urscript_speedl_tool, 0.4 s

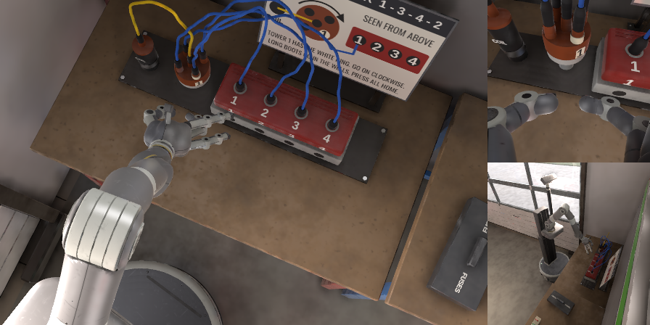R -156 1376 454, 16 67 73, 97 1 -23, 25, tips 0 -25 157, 30 124 158, 0 23 160, -30 124 156. Base. Camera 1507, 0 97 23, 100 0 0

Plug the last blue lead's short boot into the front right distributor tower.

speedl(in_tool([-0.176, -0.044, -0.082, -0.10, -0.75, 0.14]), a=5)
rq_move(212)
set_thumb([0.000, 0.000, 0.000])
set_index([0.000, 0.000, 0.000])
set_middle([0.000, 0.000, 0.000])
set_ring([0.000, 0.000, 0.003])
set_base([0.000, 0.000, 0.000])
